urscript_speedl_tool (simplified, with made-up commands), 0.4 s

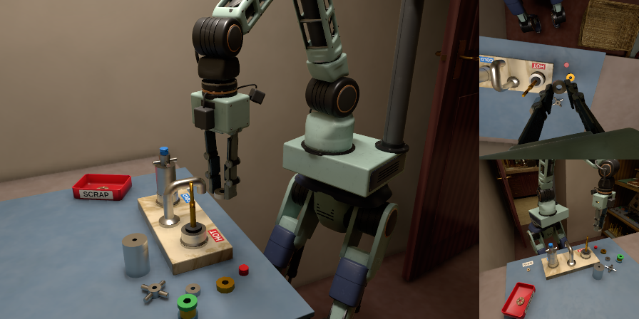R -35 365 745, 1 100 0, 74 0 -67, 29. Base. Camera 581, 0 39 92, 100 0 0

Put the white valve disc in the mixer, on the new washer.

speedl(in_tool([-0.003, -0.186, -0.029, -0.01, 0.00, 0.00]), a=5)
rq_move(255)
set_base([0.000, 0.000, 0.000])
